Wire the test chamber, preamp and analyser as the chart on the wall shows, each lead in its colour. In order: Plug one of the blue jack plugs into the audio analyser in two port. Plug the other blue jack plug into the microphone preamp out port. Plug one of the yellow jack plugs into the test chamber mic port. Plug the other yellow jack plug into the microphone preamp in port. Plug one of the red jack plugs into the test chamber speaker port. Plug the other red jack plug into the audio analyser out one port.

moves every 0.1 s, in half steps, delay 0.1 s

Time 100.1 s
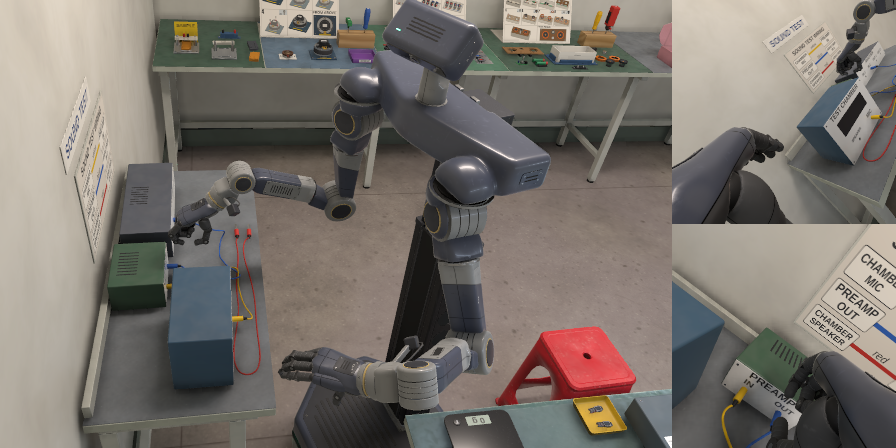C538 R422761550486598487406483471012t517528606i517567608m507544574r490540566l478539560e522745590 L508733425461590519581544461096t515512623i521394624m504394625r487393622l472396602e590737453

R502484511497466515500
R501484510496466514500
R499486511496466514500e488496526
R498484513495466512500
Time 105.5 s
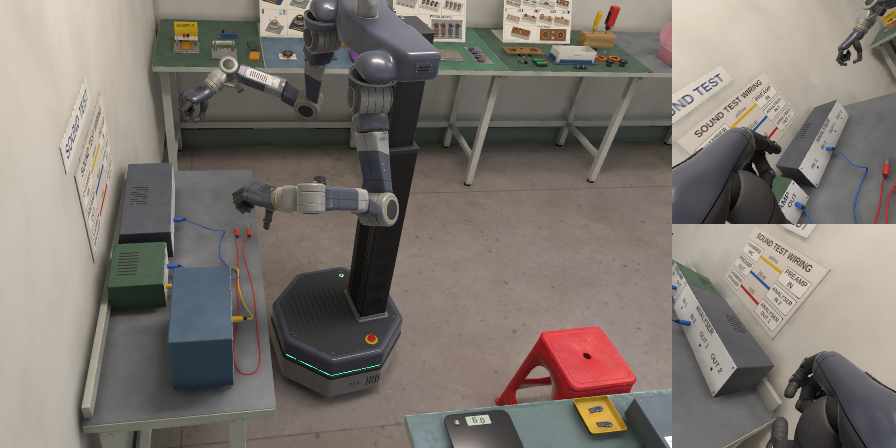C538 R395754697472590467442457431012t517528606i517567608m507544574r490540566l478539560e495742730 L463733556464590524575544450072t515512623i516395624m506454586r489459583l478459587e548737572

Lm500500495l501500494
Lm500500496r500500496l501500496
hold
Lr500500498
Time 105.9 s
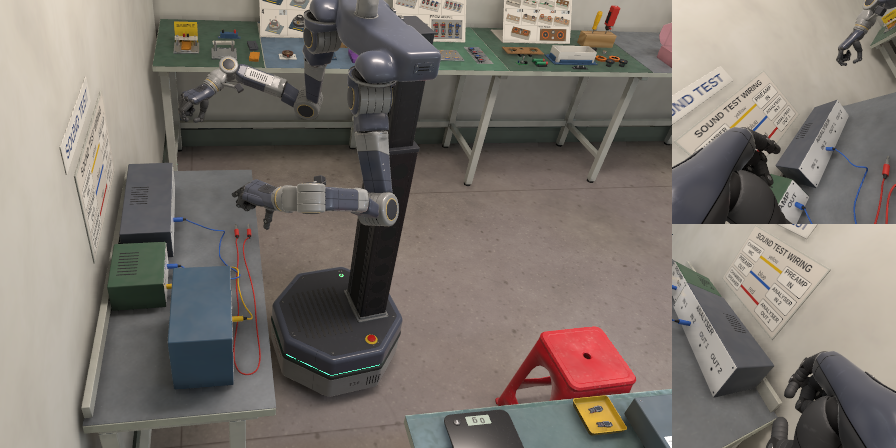C538 R395754697472590467442457431012t517528606i517567608m507544574r490540566l478539560e495742730 L463733556464590524575544450072t515512623i515395624m506456575r490460568l479461561e548737572

Lr500500499
hold
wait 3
L496500517502496496500t500494502i500512502
L490504535503494492500t500488501i500517498
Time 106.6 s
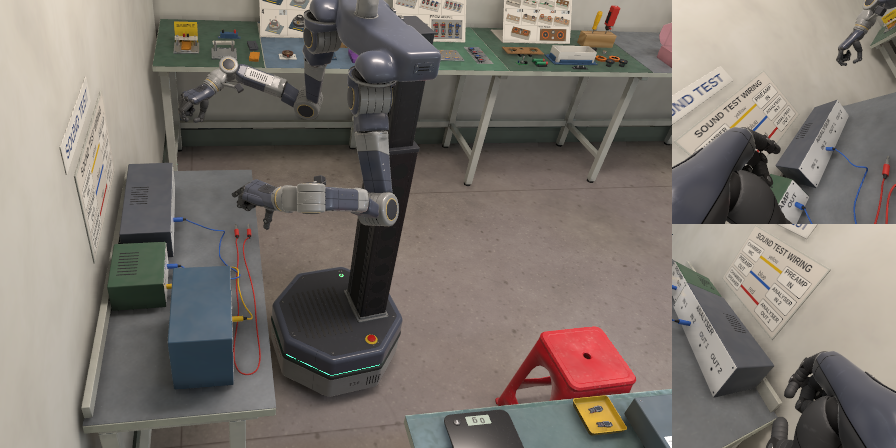C538 R395754697472590467442457431012t517528606i517567608m507544574r490540566l478539560e495742730 L463733557465590524576543452070t515512623i515397624m506456574r490460566l479461560e548737572

L485518550505492488500i500516497
L482532558508488485500t500489499i500512488
L478546564510486481500t500491495i501512484
L477556568510486478500t500489489i501511487
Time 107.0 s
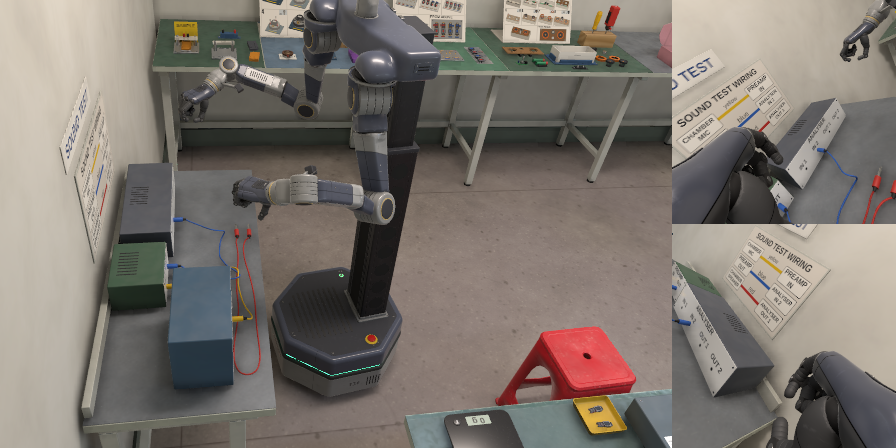C538 R395754697472590467442457431012t517528606i517567608m507544574r490540566l478539560e495742730 L459738568472592526583537459047t515498624i515417618m506456574r490460566l479461560e546740578

L477562568510484478500t500488484i501510494
L478566566510484478500t501490486i501510499
L478570564510484478500t501489492i501505500
L480572560510484478500t501490497i501505500
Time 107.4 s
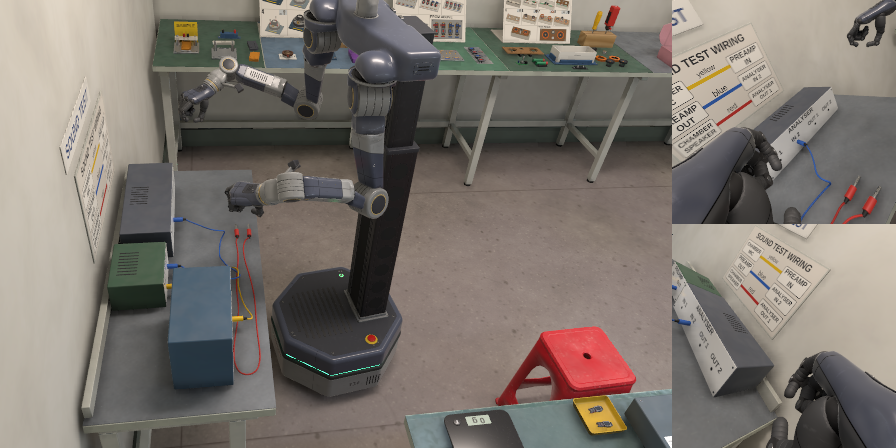C538 R395754697472590467442457431012t517528606i517567608m507544574r490540566l478539560e495742730 L453755585486594532594523474024t516483607i517431608m506456574r490460566l479461560e542745597

L480574557510484478500t501490499i500503500
L480576554510484478500t500500499i500503499m500500499l500500499
L484576548509486479500t500502500i500502500m500501500
L487574540507486481500t500499500i500501500m501500500
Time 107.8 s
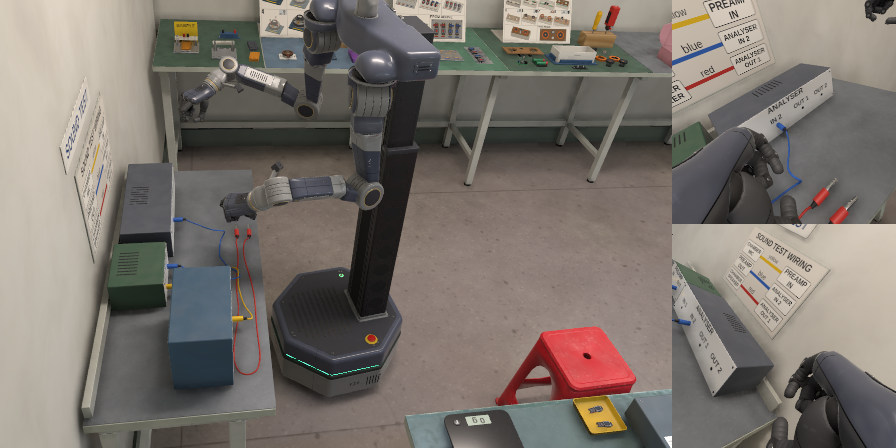C538 R395754697472590467442457431012t517528606i517567608m507544574r490540566l478539560e495742730 L450770596497592538599509486016t517476606i517433608m506456574r490460566l479461560e541746606

L492564528507488486500m500500501
L496554517503494492500t500496500
L498540507502498496500t500498499i500502499m499500500
L502526499t500496498i501506497m500500497r500499498l500499498
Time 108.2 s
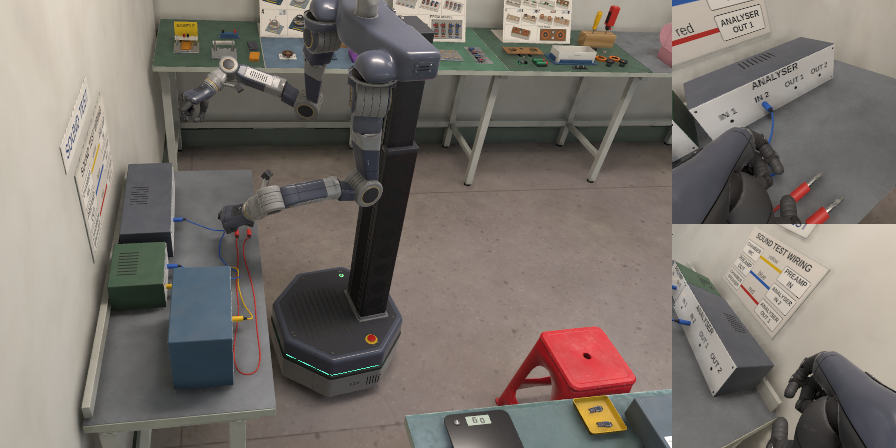C538 R395754697472590467442457432012t517528606i517567608m507544574r490540566l478539560e495742730 L448785602504591542600500492013t517474606i517434608m506457575r490460566l479461559e540746610

L502512499t500499500i500501500m500500499r500499500l500500501
L503502500i500498501m500500501l500500501
hold
hold
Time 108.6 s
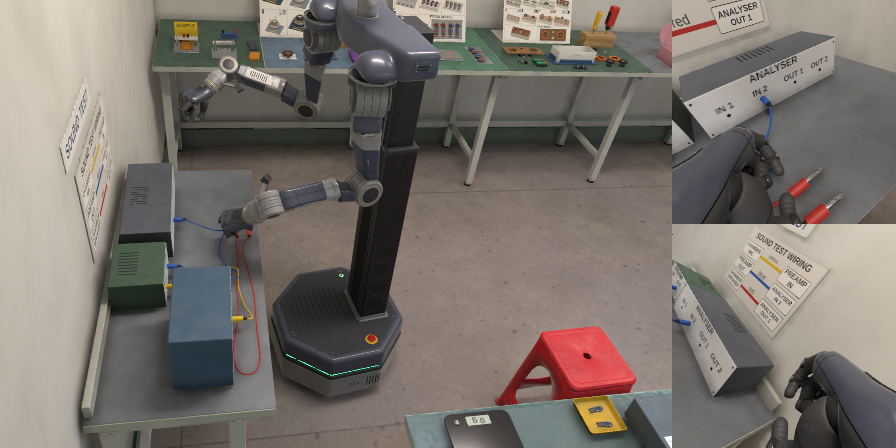C538 R395754697472590467442457432012t517528606i517567608m507544574r490540566l478539560e495742730 L448787602503591542600500492011t517472606i518434608m506457574r490459566l479461560e540746610

hold
hold
L502500499
L503500497
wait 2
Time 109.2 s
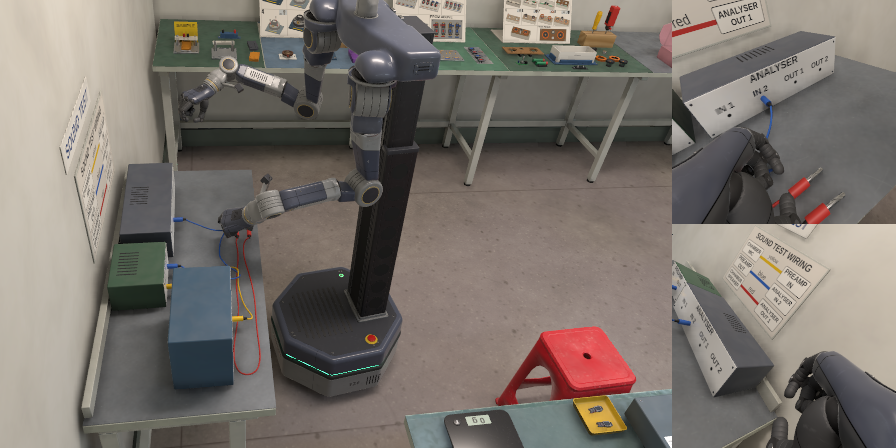C538 R395754697472590467442457432012t517528606i517567608m507544574r490540566l478539560e495742730 L448787601503591542600500492012t517472606i518434608m506457575r490459566l479461560e540746610

hold
L497506505
L492512509
L491516513
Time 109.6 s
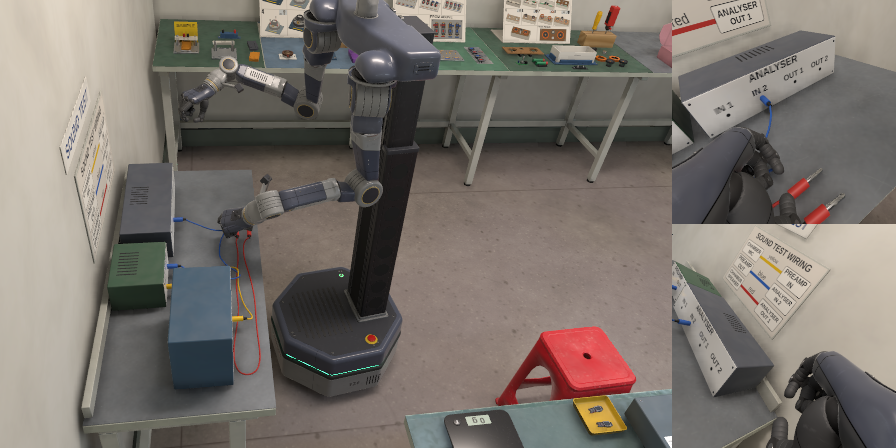C538 R395754697472590467442457432012t517528606i517567608m507544574r490540566l478539560e495742730 L447788602503591542600500492012t517472606i518434608m506457575r490459566l479461560e540746610

L490518516
L492520512
L494520508
L498518504
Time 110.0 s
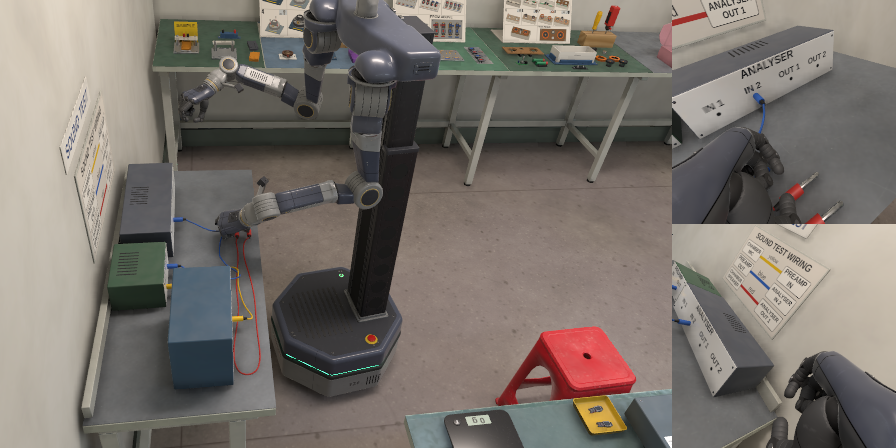C538 R395754697472590467442457432012t517528606i517567608m507544574r490540566l478539560e495742730 L445793605504591542600500492012t517472606i518434608m506457575r490459566l479461560e541746607

L500514500
L497510497500486500500
L495506494498472501500e493496575
L492508494498464501500e486492591
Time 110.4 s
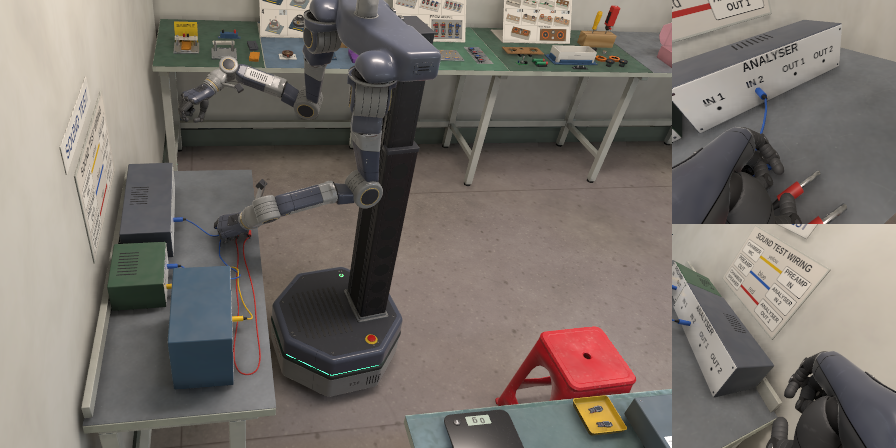C538 R395753697472590467442457431012t517528606i517567608m507544574r490540566l478539560e495742730 L444795604499591542600500503012t518472605i518434608m506457575r490459566l479461560e540746614

L489510494500464500500e484488580
L493514492500466500500
L496518493500470500500t499502503
L500522494499480498500i499500500
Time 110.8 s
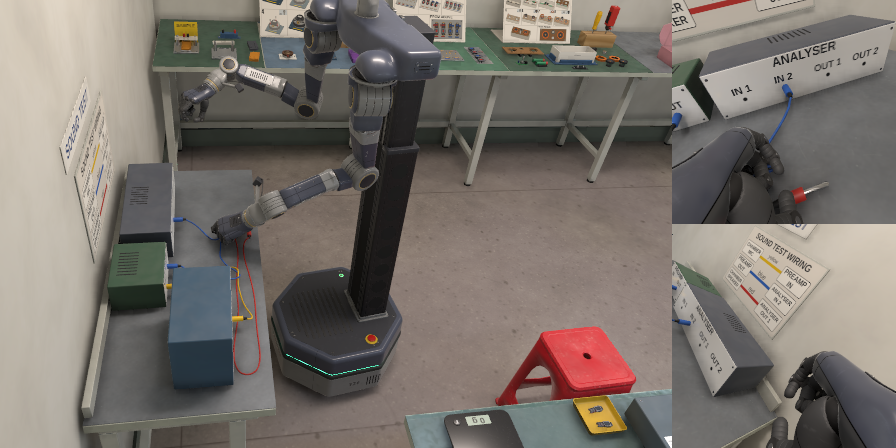C538 R395754698472590467442456432012t517528606i517567608m507544574r490540566l478539560e495742730 L441795603487590541596501528009t519470603i518434608m506457575r490459566l479461560e537743629

L503524497499488498500t497504505
Lt496505506
Lt495506507
Lt494507507
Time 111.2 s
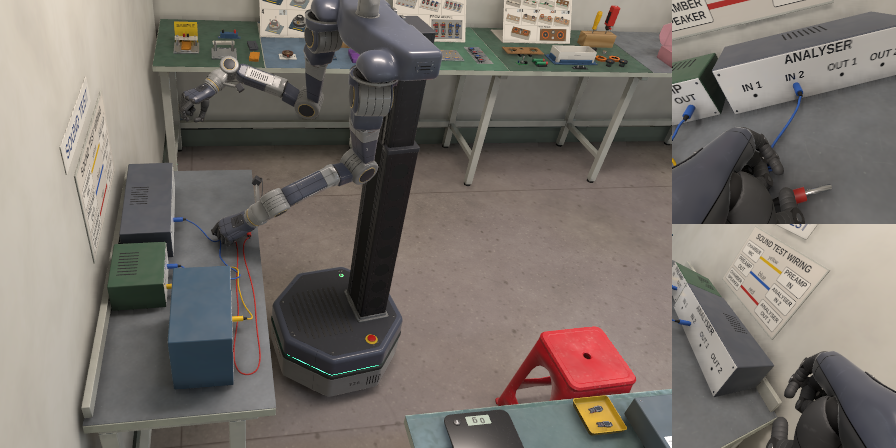C538 R396754698472590467442456432012t517528606i517567608m507544574r490540566l478539560e495742730 L441795603485591539594501533008t520469603i517435607m506457575r490459566l479461560e537742632

Lt493507507
Lt493508508
L503514500t492508508i499499500
L503504500502502499500t492509508
L507496499502512499500t492509507
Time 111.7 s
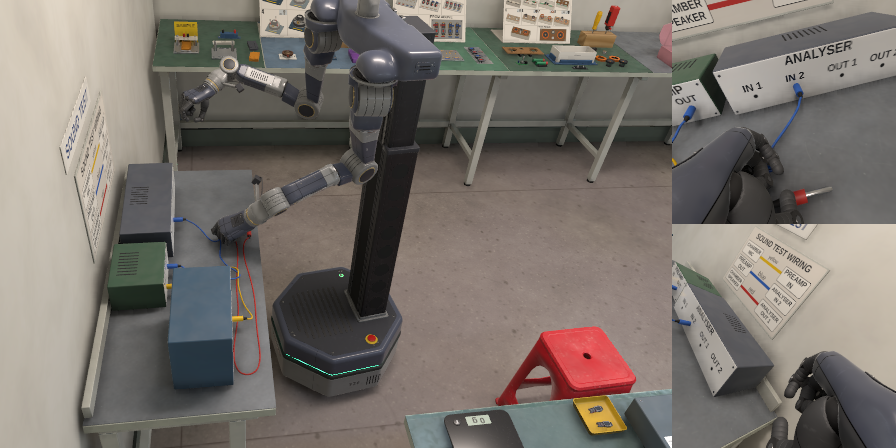C538 R396754698472590467442456432012t517528606i517567608m507544574r490540566l478539560e495742730 L441795603486591540594500533010t518471606i517434608m506457575r490459566l479461560e537742632

L511488498500524500500t493508505
L515488495500530500500i500501500
L516488494501534502500
L517486496501534502500t504496496
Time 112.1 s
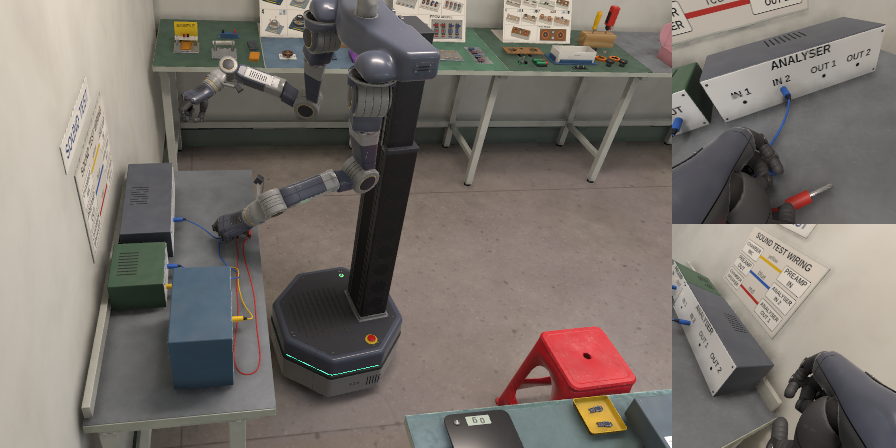C538 R395754697472590467442457431012t517528606i517567608m507544574r490540566l478539560e495742730 L444792602495591542599500512018t511479611i517434608m506457575r490459566l479461560e539745620

L517486498500532500500t506494495
L514490498502526499500
L510494499502518499500t503497498
L507496499
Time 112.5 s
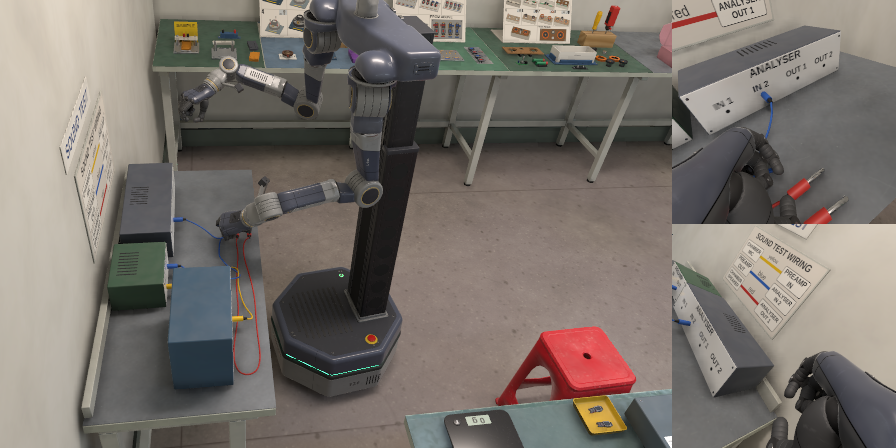C538 R395754697472590467442457431012t517528606i517567608m507544574r490540566l478539560e495742730 L447790602504591542600499492013t517473607i517434608m506457575r490459566l479461560e541746607

hold
hold
hold
hold
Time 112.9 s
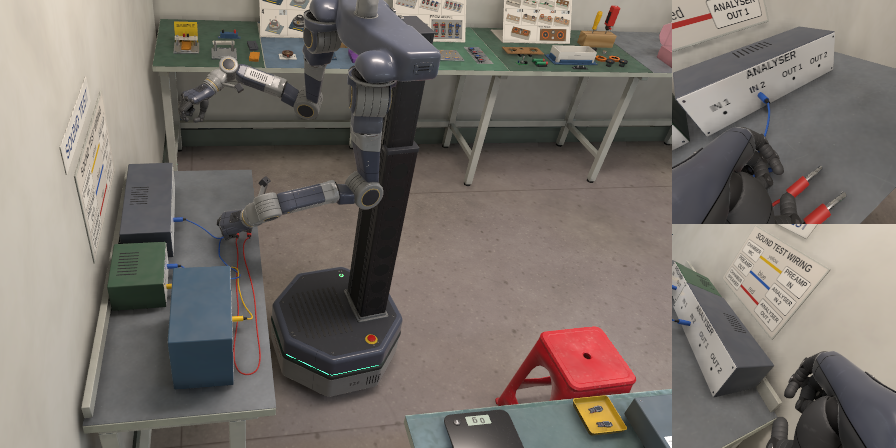C538 R395754697472590467442457432012t517528606i517567608m507544574r490540566l478539560e495742730 L447789602505590542600499492012t517472606i517434608m506457575r490459566l479461560e541746607

hold
L514502504500492503500
L525500508500484503500e472486635
L536500514498476501500e466468648
L540504516500474500500e479458626
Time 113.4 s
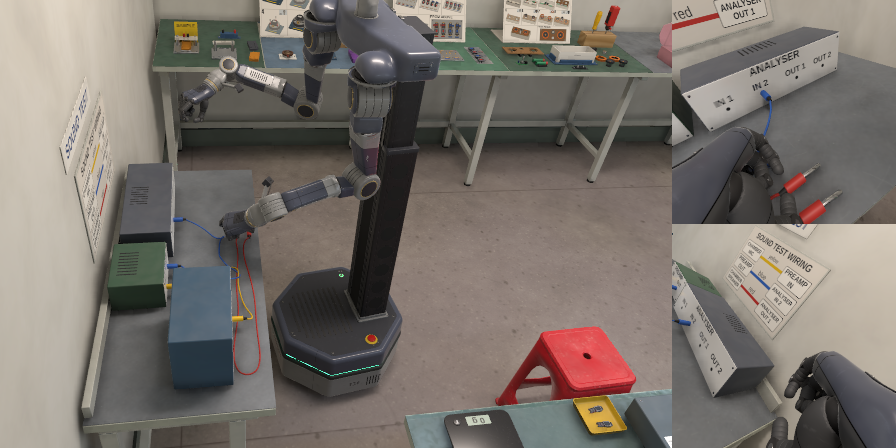C538 R395754697472590467442457431012t517528606i517567608m507544574r490540566l478539560e495742730 L449790602500590543600500498012t517473606i517434608m506457575r490459566l479461560e538745622

L537514513499480498500
L526522506499486498500
L514522501
L506518500
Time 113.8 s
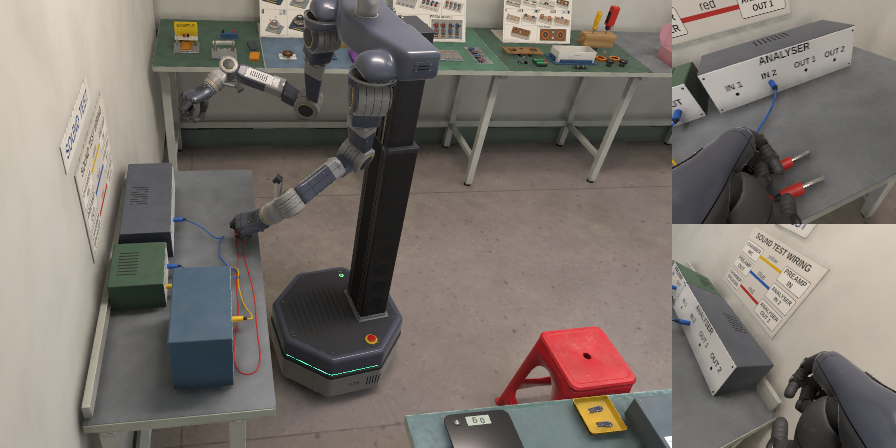C538 R395754698472590467442456432012t517528606i517567608m507544574r490540566l478539560e495742730 L456792605493591542599501514012t517473606i517434608m506457575r490459566l479461560e535737642

L507512499500504500500
L513506500500508500500
L516506500500510500500
L514508501500508500500
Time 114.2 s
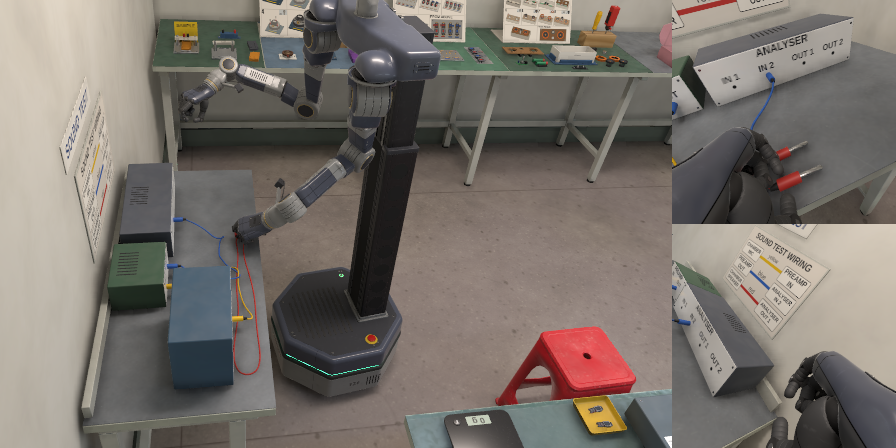C538 R395754697472590467442457432012t517528606i517567608m507544574r490540566l478539560e495742730 L458795605495591542599500511012t517473606i517434608m506457575r490459566l479461560e536738641

L513510500500508500500
L511510498500508500500
L510510499500506500500
L507508502
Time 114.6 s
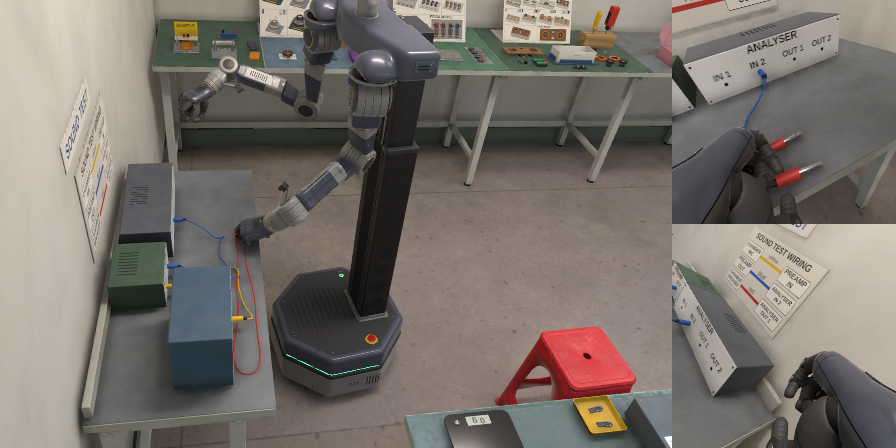C538 R395754697472590467442457432012t517528606i517567608m507544574r490540566l478539560e495742730 L460797605497591542600500505012t517473606i517434608m506457575r490459566l479461560e536739640

L506506500500502500500
hold
Lt500499500i501503500m500500499r500500499l500500499
Lt500496499i501505499m500500497r500500497l501500497
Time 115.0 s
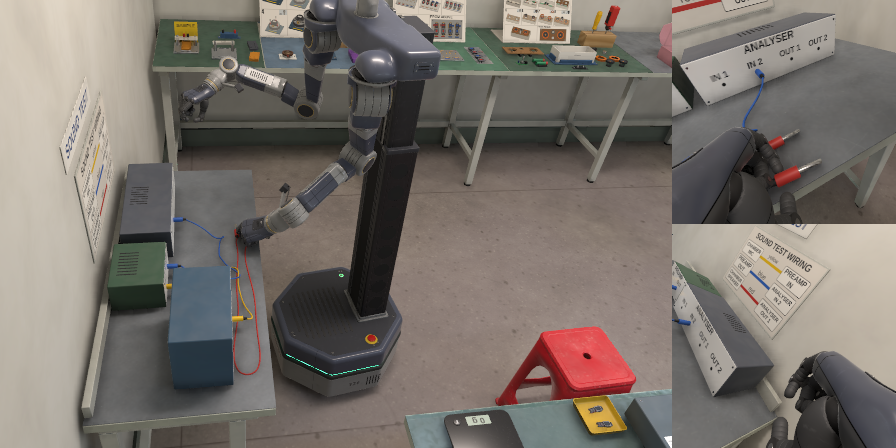C538 R395754698472590467442457432012t517528606i517567608m507544574r490540566l478539560e495742730 L460798605497591542600501504011t518472606i517434607m506457575r490459566l479461560e536739639

Lt500495498i501506498
L504504502502500499500t500496499m500500497r500500497
L503504500i500502500m500500497r500500497l501500497
Lt500500501m500500497
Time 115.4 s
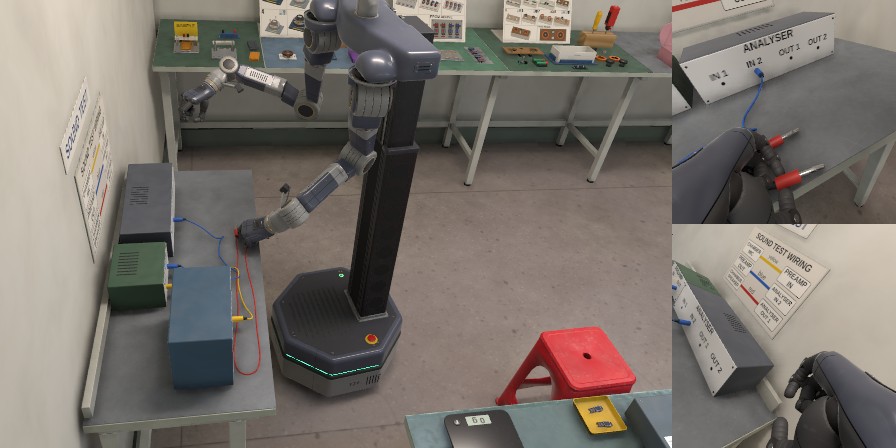C538 R395754697472590467442457432012t517528606i517567608m507544574r490540566l478539560e495742730 L461798606498591542600501504005t518468604i519439605m506457571r490459563l479461557e536739639

Lt499503502i499498502m500500497l500499498
Lt499500501i499500501m500499500r499499500l499499501
Lt500496500i500503500m500499500l499499501
Lt500493498i501506498m500499499r499499498l500499499
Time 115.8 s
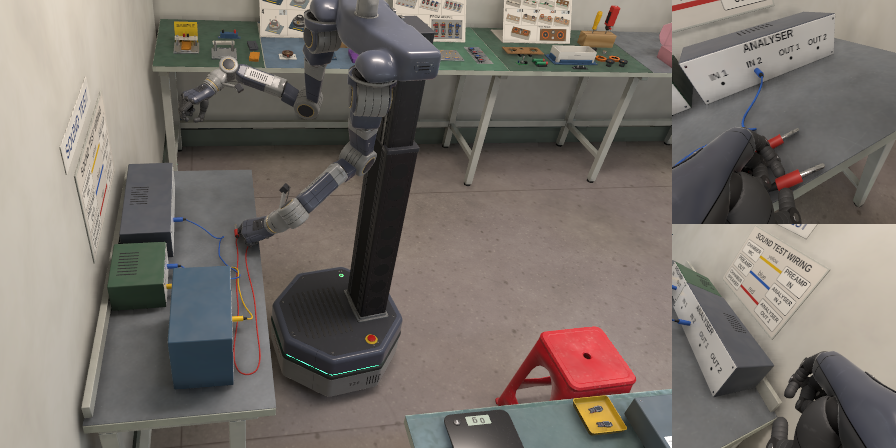C538 R395754698472590467442457432012t517528606i517567608m507544574r490540566l478539560e495742730 L461798606498591542600501504004t518468605i518440606m506457568r490459561l479460555e536739639

Lt500492498i501507498m500500497
Li501507498l501499498
Lt500493498i501507498m500500497r500499497l500499498
Lm500500497
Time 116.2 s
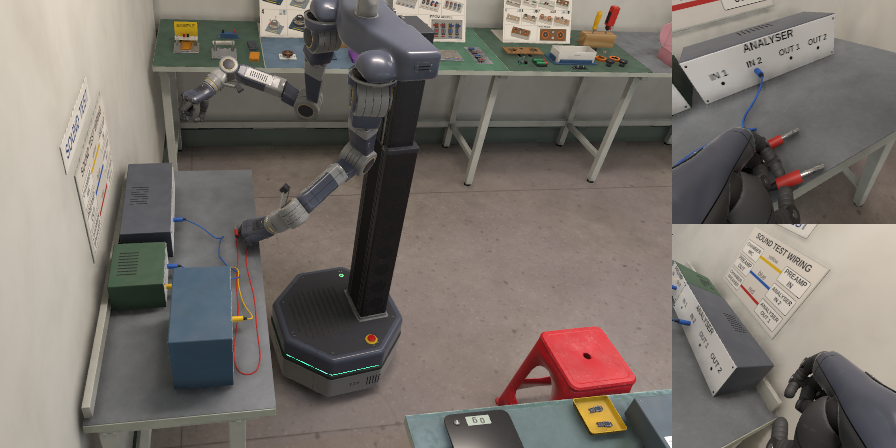C538 R395754698472590467442457432012t517528606i517567608m507544574r490540566l478539560e495742730 L461798605498591542600501504002t518465605i519441606m506456566r490459559l479459554e536739639

Lt500492497i501507497m500499498l500500498
Li501508497m500499498r500499498
L503502500
L503500500
L503496500
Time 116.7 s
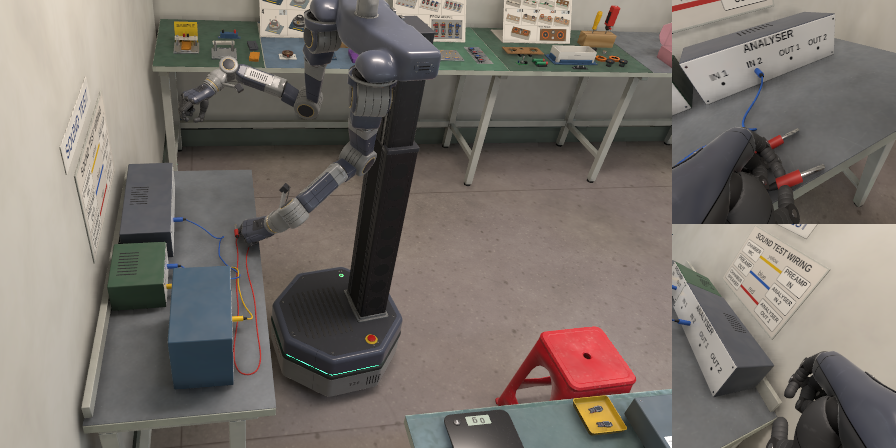C538 R395754698472590467442457432012t517528606i517567608m507544574r490540566l478539560e495742730 L461798605498591542600501504001t518465605i518442607m506455563r490457556l478459551e536739639

L503488500
L502480499t500494498i501506498
L502476499t500497499i501504499e495498507
L500472500
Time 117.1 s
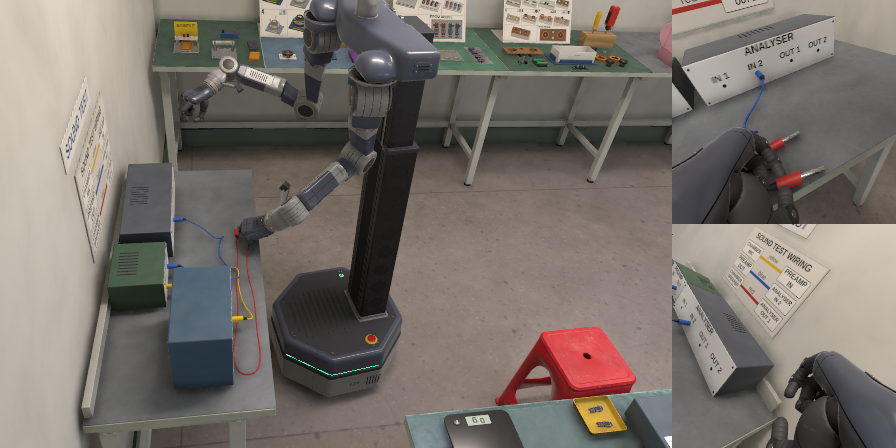C538 R395754697472590467442457432012t517528606i517567608m507544574r490540566l478539560e495742730 L461795605498591542600500504002t518465606i518441608m506455563r490457556l478459551e536738640

L500474500m500500501
L503478500
L503486500
hold
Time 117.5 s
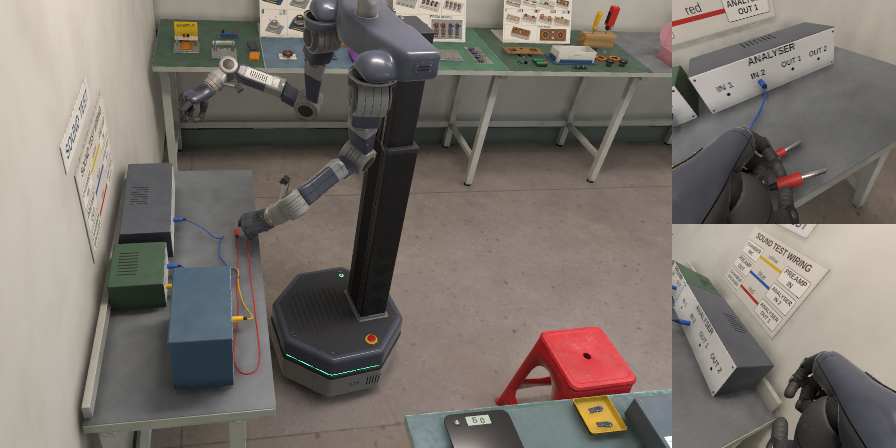C538 R395754697472590467442457432012t517528606i517567608m507544574r490540566l478539560e495742730 L461790606498591542600500504002t517465606i519441608m506455563r490457556l478459551e536738641

hold
hold
L494490484500496500500t501493497i501507496r500500501
L484480469502490499500t501491496i501509495
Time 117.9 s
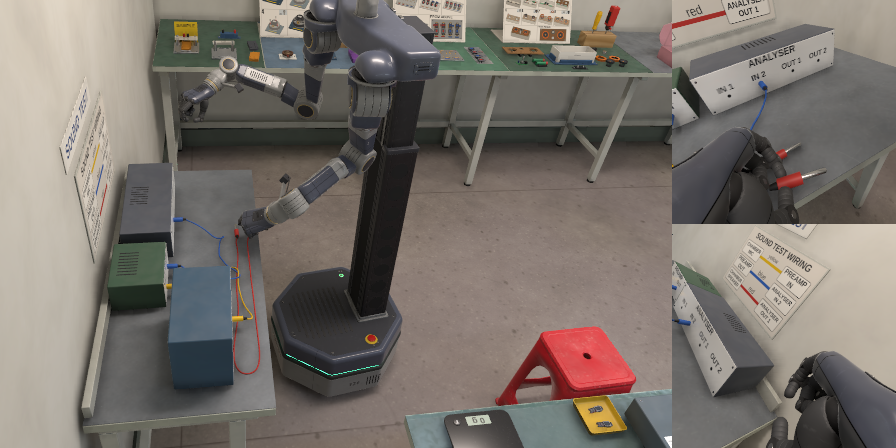C538 R395754697472590467442457432012t517528606i517567608m507544574r490540566l478539560e495742730 L460789605498591542600500504002t517465606i519441608m506455564r490457556l478459551e536738641

L475472458502486499500r499500500
L469466445502482499500m500500499r500500499
L462458432503478500500
L465456422504474499500
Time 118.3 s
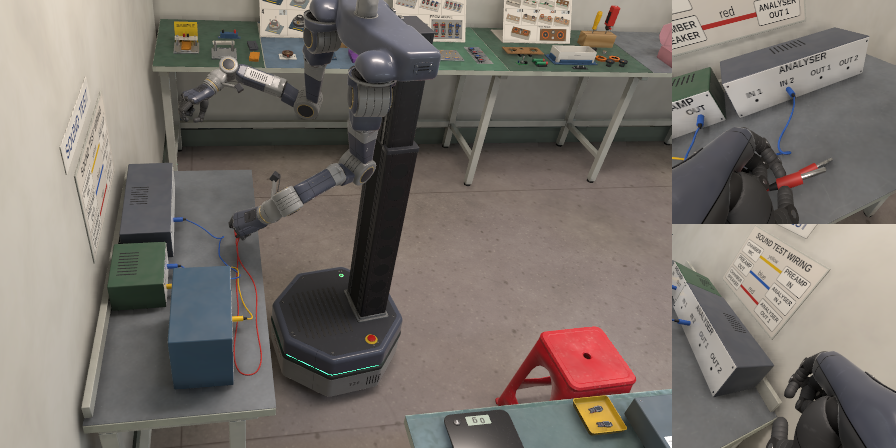C538 R395754698472590467442457432012t517528606i517567608m507544574r490540566l478539560e495742730 L452781593493590543598499518001t517465606i518442608m506455563r490457556l478459551e536744626

L476460417504470499500t501490495i502509495
L491466416504466499500t501488494i502511494
L507474420504464499500t501489495i502510495
L520482425503464497500t501492496i502508496
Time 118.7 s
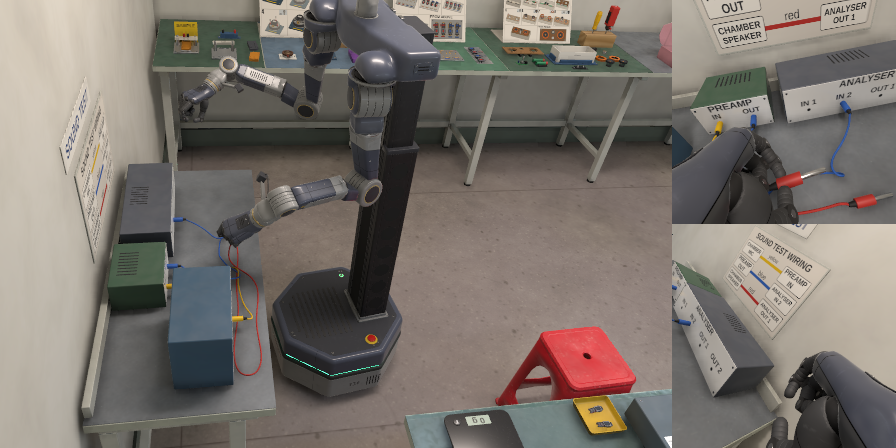C538 R395754697472590467442457431012t517528606i517567608m507544574r490540566l478539560e495742730 L449774574484589543591496542001t517464606i518442608m506455563r490457556l478459551e540746609

L529488427503464497500
L535494430505464496500
L540498433505466496500
L543498434503466497500
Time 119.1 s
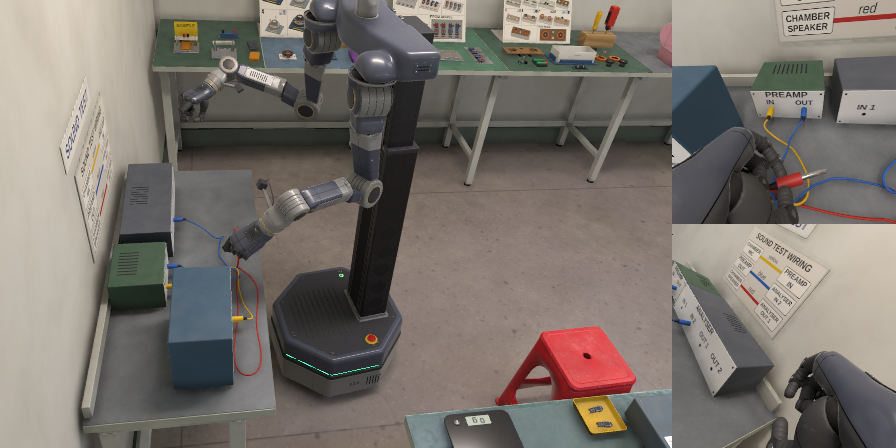C538 R395754697472590467442457432012t517528606i517567608m507544574r490540566l478539560e495742730 L456772558475588541576492564001t517465606i519442608m506455563r490457556l478459551e540746608

L546500434503464497500
L549504437505466496500
L547506438505466496500
L544508435503466497500
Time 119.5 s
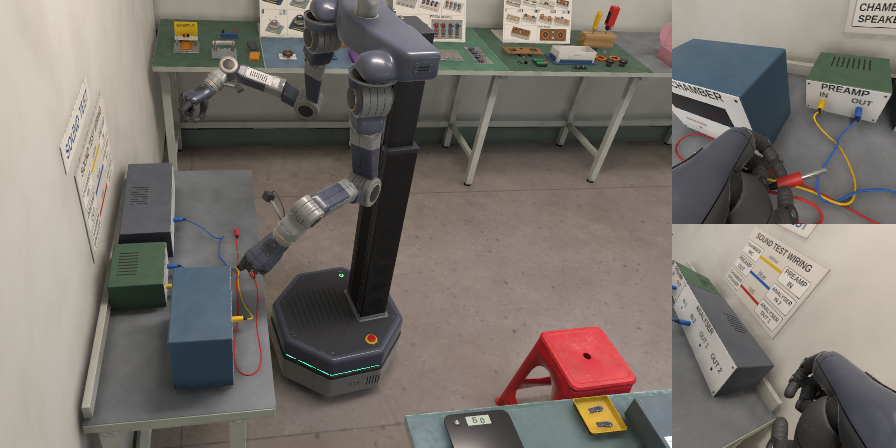C538 R395754697472590467442457432012t517528606i517567608m507544574r490540566l478539560e495742730 L465773545468587537559488580001t517465606i519442608m506455563r490457556l478459551e539746609

L539510432503464497500
L535510430505464496500
L531510429505466496500
L527512424503466497500e504496459
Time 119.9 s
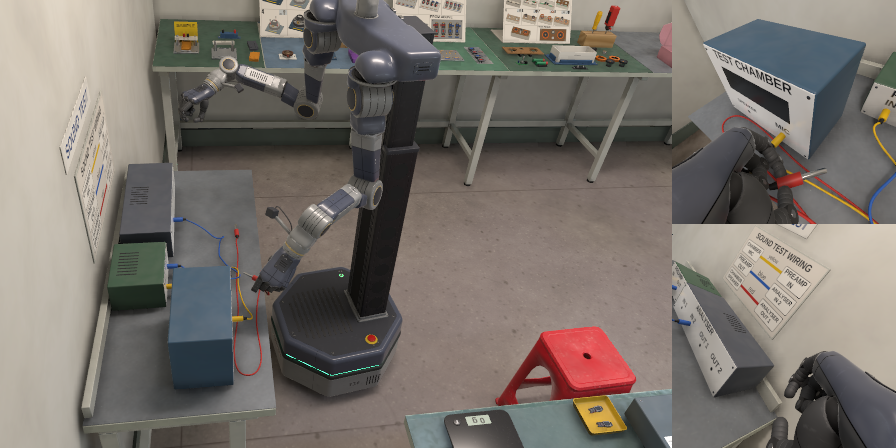C538 R395754697472590467442457431012t517528606i517567608m507544574r490540566l478539560e495742730 L473775528460587529531483594001t517465606i519442608m506455563r490457556l478459551e541746602

L523514422503466497500e503494455
L520518422503464497500t502491495i501510495e507492449
L522522418503464495500t502489494i501511494
L520526416503466495500t502487493i502513493
